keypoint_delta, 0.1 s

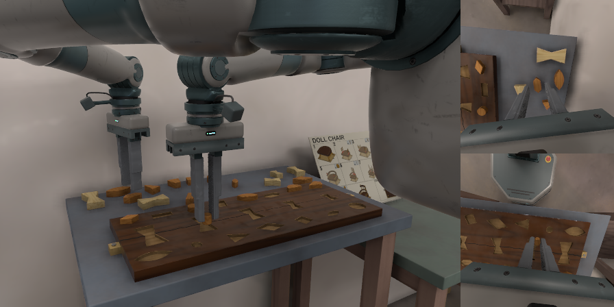R -42 257 608, 0 100 1, -90 1 -44, 16. L -238 269 818, 1 100 0, -66 0 75, 41. Base. Camera 318, 0 23 97, 100 0 0

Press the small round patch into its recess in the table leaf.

R490500472490500496507500504 L500500500 B500500500
